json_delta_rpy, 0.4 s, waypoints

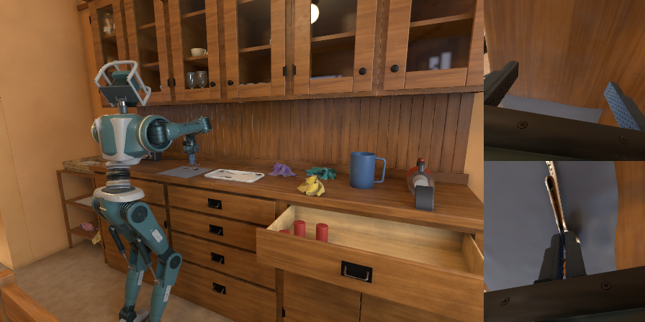R 504 15 239, 0 -1 -100, 100 5 0, 5. L 426 300 304, 1 -1 -100, 100 4 1, 110. Base. Camera -770 -1289 599, 80 56 -20, 57 -82 -3

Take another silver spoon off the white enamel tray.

{"right": {"position": {"x": 1.8, "y": 13.2, "z": -7.7}, "rotation": {"roll": 0.4, "pitch": -0.2, "yaw": 0.0}, "grip": 0.04}, "left": {"position": {"x": 0.0, "y": -0.1, "z": 0.0}}, "base": {"forward": 0.0, "left": -0.2, "turn_left": 0.0}}
